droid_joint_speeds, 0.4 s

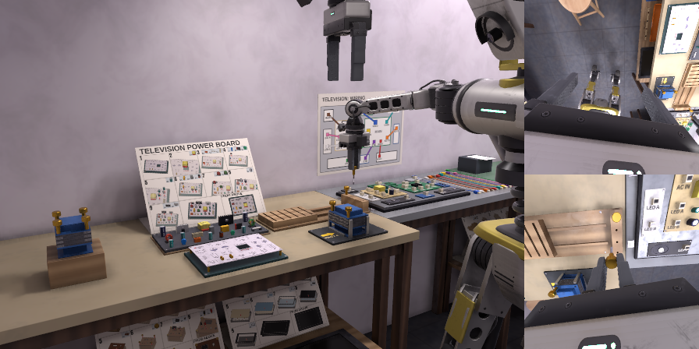R joints 87 121 -96 87 -88 82 -150, 135 -668 169, -1 -1 -100, -90 -43 1, 19. L joints 142 1 -122 59 -32 98 -133, 440 9 492, 0 0 -100, 0 -100 0, 110. Torso joints 460. Base. Camera 746 800 489, -18 -96 -22, -98 19 -2

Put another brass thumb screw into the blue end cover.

[-0.04, 0.21, 0.03, 1.04, -0.10, -0.02, -0.38, 0.91, 0.00, 0.00, 0.00, -0.01, 0.00, 0.01, 0.00, 0.00, -0.003, 0.000, 0.000, 0.000]
